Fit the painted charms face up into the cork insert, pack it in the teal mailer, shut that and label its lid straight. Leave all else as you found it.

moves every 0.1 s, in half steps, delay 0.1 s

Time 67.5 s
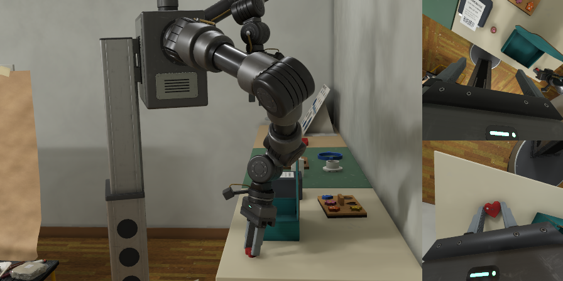C510 R521633573481598493465500594035e538525530 L535549673500600500519500402110e545453728

hold
R500482500
R500452498500498500500e500468490
R506416487498488498500
R517390471497470495500
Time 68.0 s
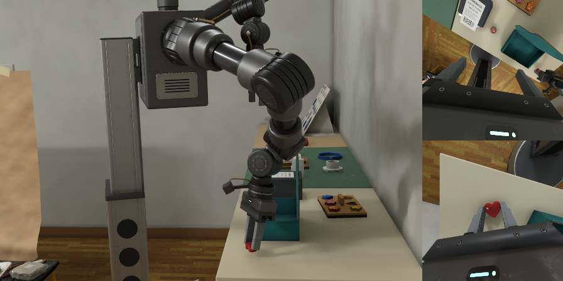C510 R522625572482598493463500593035e537519528 L535549673500600500519500402110e545453728

R532378457493454495500
R544380447491444494500
R562394446489440492500
R580416451489438492500e488448488
R602442461491438494500e506458501
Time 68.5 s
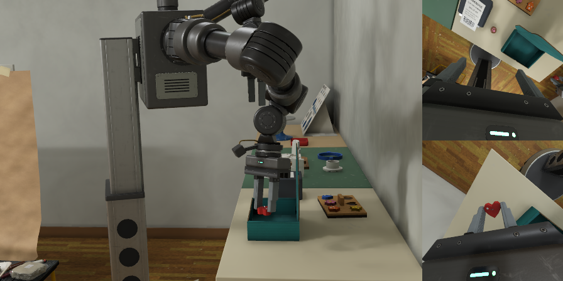C510 R533599561493598482428508569035e530505521 L535549673500600500519500402110e545453728

R625466469491438494500e521468510
R637486481493438495500
R639498496493438495500
R629506518495438495500
R612512546495438495500
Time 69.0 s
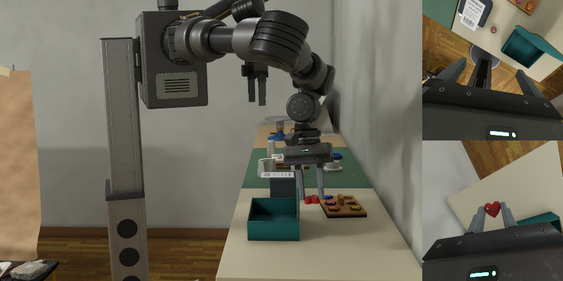C510 R563595558507597477404513525035e537500525 L535549673500600500519500402110e545453728

R592518577497438495500
R573524604496436497500e589510574
R560526624498436500500e592510591
R554528635498438500500
R549530638498438500500
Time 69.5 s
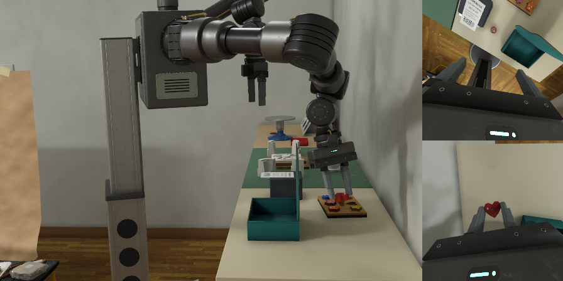C510 R581600581519596481405514474035e558503544 L535549673500600500519500402110e545453728

R547532638498438500500
R547530640498438502500
R547530638495440503500e558522612
R547530640495438503500e548526610
R545530638495438505500
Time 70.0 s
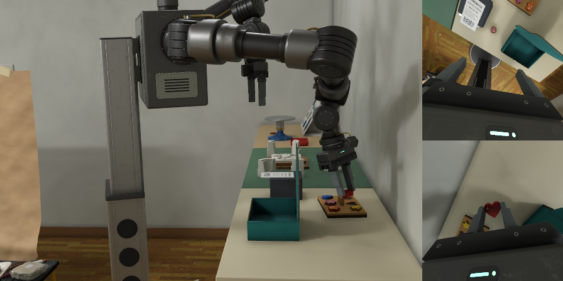C510 R593608614525596489429510430035e573510570 L535549673500600500518500402110e545453728

R545530638495438505500
R547530638495440507500
R544530635495440507500
R545530638495440507500
R541528627495442505500
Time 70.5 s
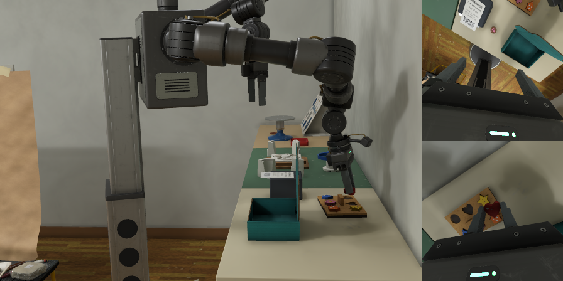C510 R604616647522598497472503404035e579515598 L535549673500600500519500402110e545453728

R534526605495452503500
R524524573498466502500
R514528539498482502500
R506524511
R502516500
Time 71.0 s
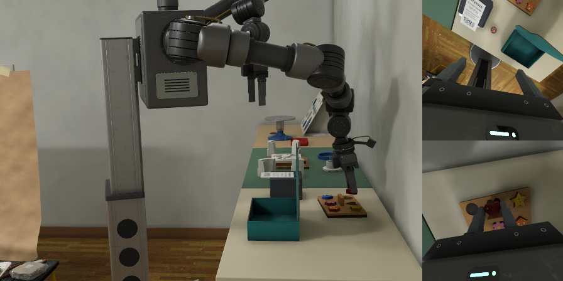C510 R610622663520598499497500400035e577520616 L535549673500600500519500402110e545453728

hold
hold
hold
hold
hold
R498512498
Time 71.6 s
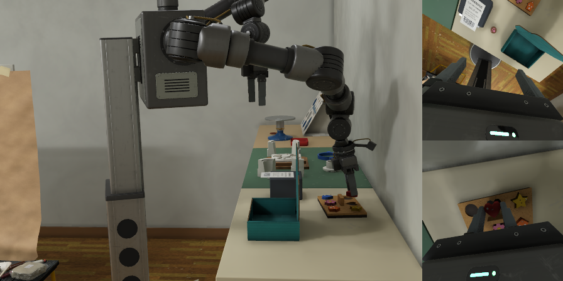C510 R610623663520598499496500400035e577520616 L535549673500600500519500402110e545453728

R496526497500502500500
R494530497
R496524499
R500516500
R500512500
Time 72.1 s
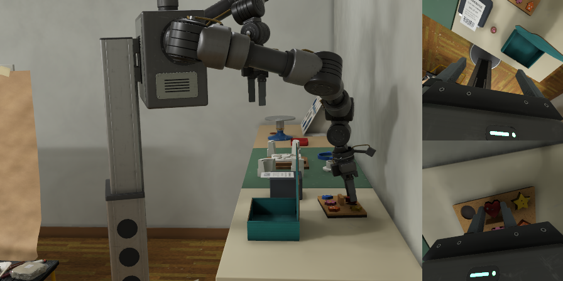C510 R609628662520598499495500400035e576524617 L535549673500600500519500402110e545453728

R500508500
R498508500
R500508500
R500508500
hold
